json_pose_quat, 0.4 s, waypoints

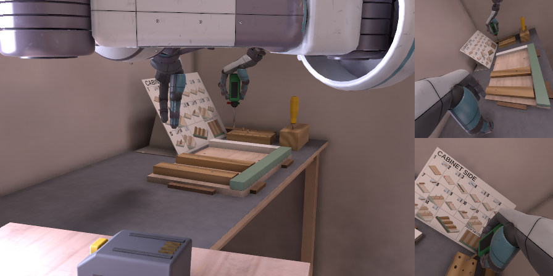R 992 -274 1035, 5 -1 -100, 88 48 5, 35, tips 8 28 151, 30 79 154, 7 87 155. L 532 278 1064, 0 0 -100, -91 40 0, 60, tips 21 -18 154, 29 -98 155, 6 -98 154. Base. Camera -450 855 1259, 80 -56 -21, -57 -82 0
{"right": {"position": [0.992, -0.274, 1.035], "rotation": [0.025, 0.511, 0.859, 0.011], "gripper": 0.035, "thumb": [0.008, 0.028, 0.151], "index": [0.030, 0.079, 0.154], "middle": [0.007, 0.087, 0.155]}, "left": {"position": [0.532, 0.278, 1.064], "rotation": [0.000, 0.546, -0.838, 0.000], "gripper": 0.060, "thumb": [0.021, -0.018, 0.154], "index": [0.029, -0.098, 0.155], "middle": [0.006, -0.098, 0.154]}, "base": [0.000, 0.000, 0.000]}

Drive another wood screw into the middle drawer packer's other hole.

{"right": {"position": [0.993, -0.273, 1.024], "rotation": [0.022, 0.511, 0.859, 0.012], "gripper": 0.020, "thumb": [0.014, 0.061, 0.143], "index": [0.030, 0.061, 0.147], "middle": [0.007, 0.073, 0.150]}, "left": {"position": [0.531, 0.279, 1.064], "gripper": 0.059, "thumb": [0.022, -0.018, 0.154]}}
